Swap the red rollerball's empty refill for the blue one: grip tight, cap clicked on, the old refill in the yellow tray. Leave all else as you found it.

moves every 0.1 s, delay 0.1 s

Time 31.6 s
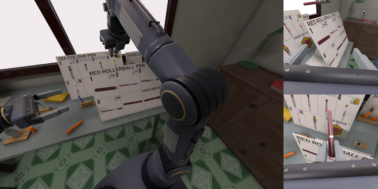C545 R464547370463582544577500564016e523531283 L421570316574517565566501425110e418535215

B500505499
B500505499
B501504499
B501503499
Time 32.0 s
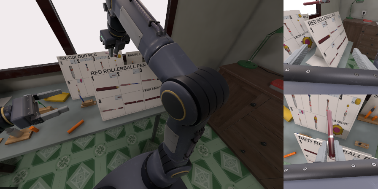C545 R464547370463582544577500564016e523531283 L421570316574516565566501425110e418535215

B500503499
B500503499
B500503499
B500503499
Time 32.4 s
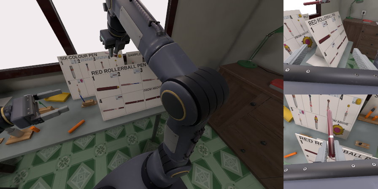C545 R464547370463582544576500564016e523531283 L421570316574516565566501425110e418535215

hold
B500501500
hold
B500501499
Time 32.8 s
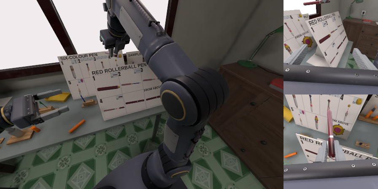C545 R464547370463582544577500564016e523531283 L421570316574516565566501425110e418535215

hold
hold
hold
B500501500
B500502500
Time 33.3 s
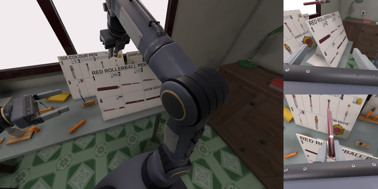C545 R464547370463582544577500564016e523531283 L421570316574516565566501425110e418535215

B500502500
B500502499
B500503499
B500504499
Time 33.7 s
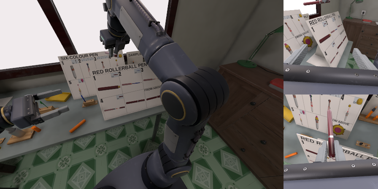C545 R464547370463582544577500564016e523531283 L421570316574516565566501425110e418535215

B501504499
B501503499
B500504499
B500504499
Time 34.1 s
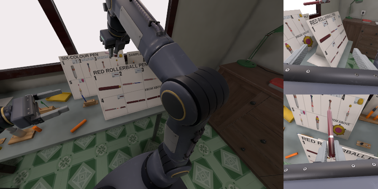C545 R464547370463582544577500564016e523531283 L421570316574516565566501425110e418535215

B500505498
B500505498
B500505499
B501505499
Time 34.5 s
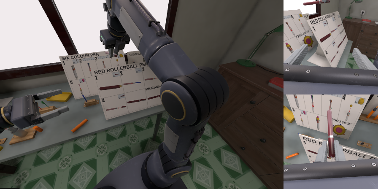C545 R464547370463582544577500564016e523531283 L421570316574516565566501425110e418535215

B501505498
B500505498
B500506499
B500506499
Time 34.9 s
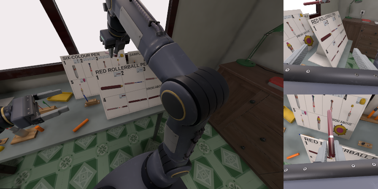C545 R464547370463582544577500564016e523531283 L421570316574516565566501425110e418535215

B500505498
B500505498
B501505498
B501506499
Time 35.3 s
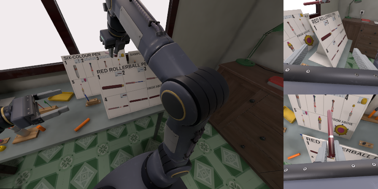C545 R464547370463582544577500564016e523531283 L421570316574516565566501425110e418535215

B500505499
B500505499
B500505498
B500505498
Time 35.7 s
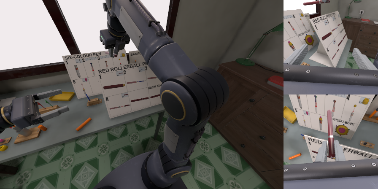C545 R464547370463582544577500564016e523531283 L421570316574516565566501425110e418535215

B500504499
B500503499
B500503499
B501503499
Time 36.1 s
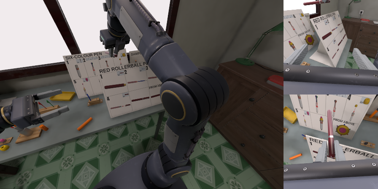C545 R464547370463582544577500564016e523531283 L421570316574516565566501425110e418535215

B501503499
B500503499
hold
B500501500
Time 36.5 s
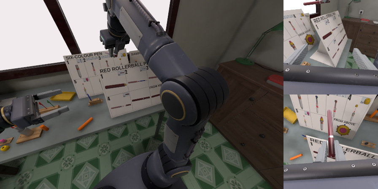C545 R464547370463582544577500564016e523531283 L421570316574516565566501425110e418535215

B500501500
hold
hold
hold
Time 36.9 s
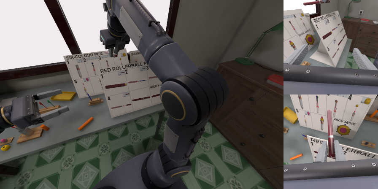C545 R464547370463582544577500564016e523531283 L421570316574516565566501425110e418535215

B500501500
hold
B500502499
hold
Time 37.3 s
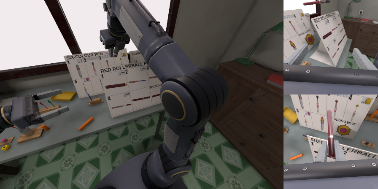C545 R464547370463582544576500564016e523531283 L421570316574516565566501425110e418535215

B500502499
B500503500
B501504499
B501504499
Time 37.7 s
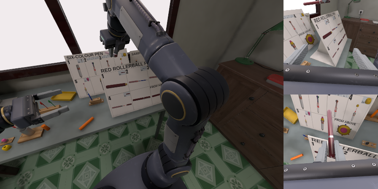C545 R464547370463582544576500564016e523531283 L421570316574516565566501425110e418535215

B500504499
B500504499
B500504499
B500504499
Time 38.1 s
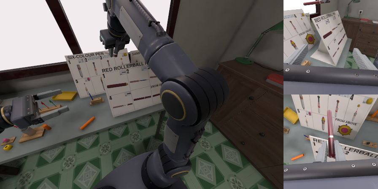C545 R464547370463582544576500564016e523531283 L421570316574516565566501425110e418535215

B500505498
B500505498
B501505498
B501505499
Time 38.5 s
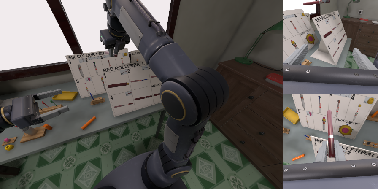C545 R464547370463582544577500564016e524531283 L421570316574516565566501425110e418535215

B500506499
B500506498
B500505498
B500505499
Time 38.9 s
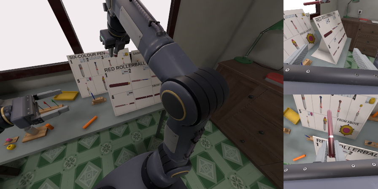C545 R464547370463582544576500564016e524531283 L421570316574516565566501425110e418535215

B500505499
B501506498
B501505498
B500505498
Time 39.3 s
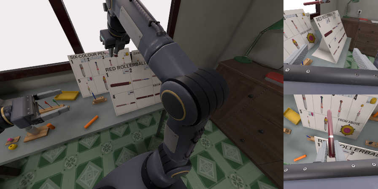C545 R464547370463582544577500564016e523531283 L421570316574516565566501425110e418535215

B500505499
B500505499
B500504499
B500504499
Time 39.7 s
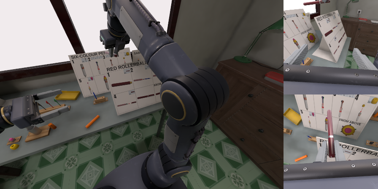C545 R464547370463582544577500564016e524531283 L421570316574516565566501425110e418535215

B500504499
B500503499
B501503499
hold
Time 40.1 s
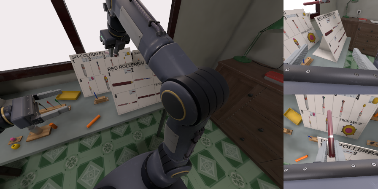C545 R464547370463582544577500564016e523531283 L421570316574516565566501425110e418535215

B500502499
B500502499
hold
hold
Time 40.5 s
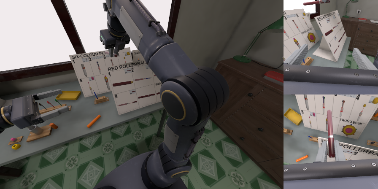C545 R464547370463582544576500564016e523531283 L421570316574516565566501425110e418535215

hold
B500501500
B500502500
B500503499
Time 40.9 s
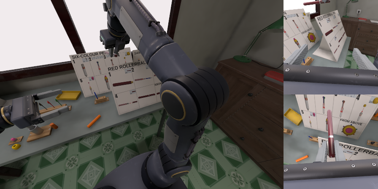C545 R464547370463582544577500564016e523531283 L421570316574517565566501425110e418535215

B500504499
B500505499
B500506498
B500507498
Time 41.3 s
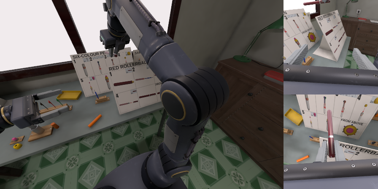C545 R464547370463582544576500564016e523531283 L421570316574516565566501425110e418535215

B501508498
B501510497
B501511496
B500512496
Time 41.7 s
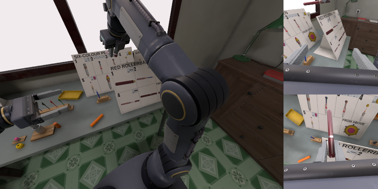C545 R464547370463582544577500564016e524531283 L421570316574517565566501425110e418535215

B500512497
B501513497
B501514496
B501515495
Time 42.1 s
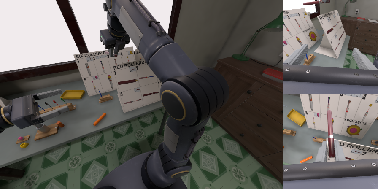C545 R464547370463582544577500564016e524531283 L421570316574516565566501425110e418535215

B501516495
B501516496
B501516495
B501517495
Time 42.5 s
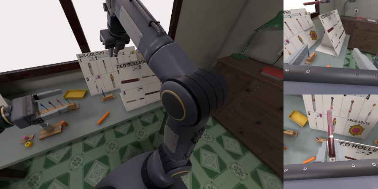C545 R464547370463582544577500564016e524531284 L421570316574516565566501425110e419535216

B501518495
B501517495
B501517495
B501517495
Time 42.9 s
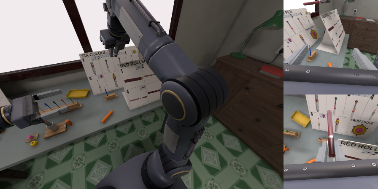C545 R464547370463582544577500564016e524531284 L421570316574516565566501425110e419535216

B501518495
B501518495
B501518495
B501517495
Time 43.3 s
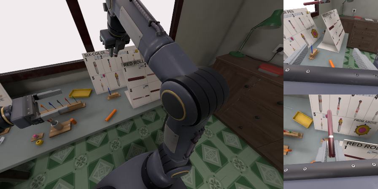C545 R464547370463582544577500564016e524531284 L421570316574516565566501425110e419535216

B501516495
B501516495
B501516495
B500515496
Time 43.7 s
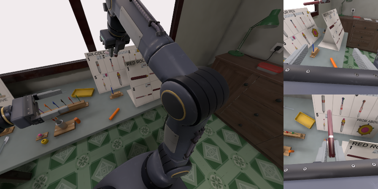C545 R464547370463582544577500564016e524531284 L421570316574516565566501425110e419535216

B500514496
B501514496
B501513496
B501512497
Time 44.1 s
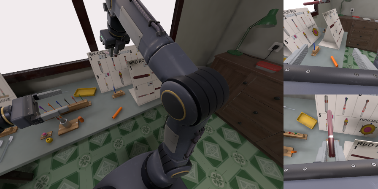C545 R464547370463582544577500564016e524531283 L421570316574516565566501425110e419535215

B501511497
B500510497
B500509497
B500508498
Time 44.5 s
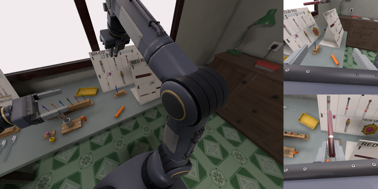C545 R464547370463582544577500564016e524531283 L421570316574516565566501425110e418535215

B501507498
B501505498
B500504499
B500503499
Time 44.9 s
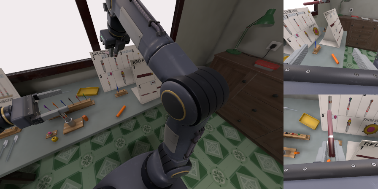C545 R464547370463582544577500564016e524531283 L421570316574516565566501425110e418535215

hold
hold
hold
hold
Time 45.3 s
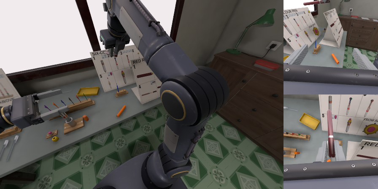C545 R464547370463582544577500564016e523531283 L421570316574516565566501425110e418535215

R501502498500498500500
R504514491499489498500
R508527482497478496500 L503500501500500501460
R511537476497470495500 L514504506497503504460
R512543473497465496500 L526508513495506509460
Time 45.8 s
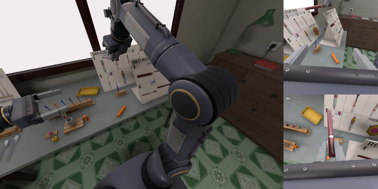C545 R465553366459584536565499576016e530530283 L421570316574517565566502425110e418535215

R512544472497464498500 L534511518493508512500
R513544471498463500500 L539513521492509513460
R513544471499463502500 L541514522491510514460
R513543471499464504500 L542513522491511514460
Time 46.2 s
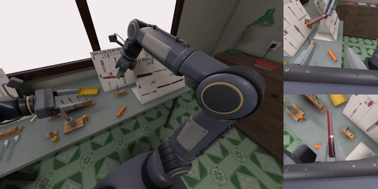C545 R470572355450586509518500598016e545532287 L434575324577534554557503418071e416535221

R511538474499468506500 L541513521492511514473
R510531479500473506500 L539513520492511513500
R506517487500484504500 L535511517493510511500
R502505495 L529509514494508509500
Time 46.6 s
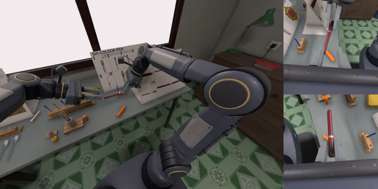C545 R474589344446582483470500595016e549533289 L452581333575556535541502409030e416536236

L516504508497504506500
L506501502499501502500
hold
hold
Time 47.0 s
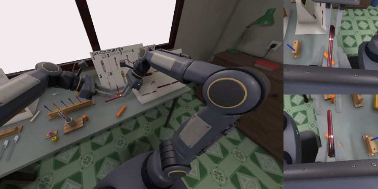C545 R475591343445581480466500594016e549533289 L460583337572565526535500406030e417537244

hold
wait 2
L500498498
hold
hold
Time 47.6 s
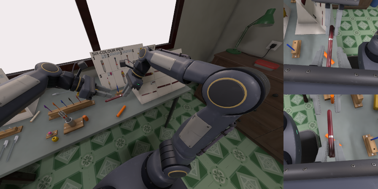C545 R475591343445581480466500594016e549533289 L460583337572564527535500406030e417536244

hold
L503508500
L507517501500501500500
L509521502
L508520502
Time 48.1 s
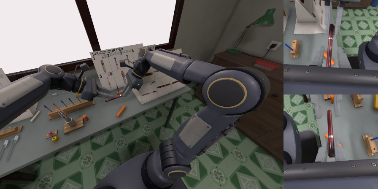C545 R475591343445581480466500594016e549533289 L461587338572564526534500406030e417537245

L506514501
L504509501
hold
L501501499
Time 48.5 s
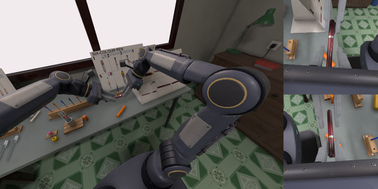C545 R475591343445581480466500594016e549533289 L463593339572564526534500406030e417537247

hold
L500499499500500501470
hold
hold
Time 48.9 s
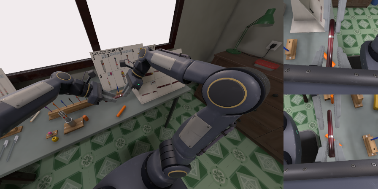C545 R475591343445581480466500594016e549533289 L464593339572565526534500406030e418537247

L500500499
hold
hold
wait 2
R510498503501500500500
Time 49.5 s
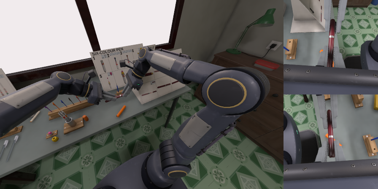C545 R475591343446581480466500594016e549533289 L464594339572565526534500406012e418537247

R520496507
R526495509
R524497508500502500500
R520509507500508501500
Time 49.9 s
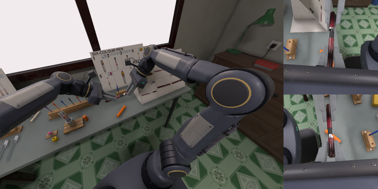C545 R482589345445581480466500594016e552533289 L464594339571565526534500406012e418537247

R515524506501516503500
R508539503501521505500
R503550501501523506500e532513496 L501499499501500499500
R499554500500524507500e519508498 L501499500503499494500
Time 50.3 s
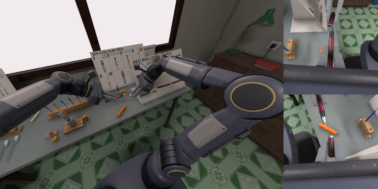C545 R488599348439579492486498599016e564537287 L464594339571565526534500406012e417537247

R498554500500523508500e506502500 L501499500505497489500
R499544500500518506500e493497503 L501499499505497487500
R499534500500514505500 L501499499505497486500
R500522500500508503500 L501498500506497486500
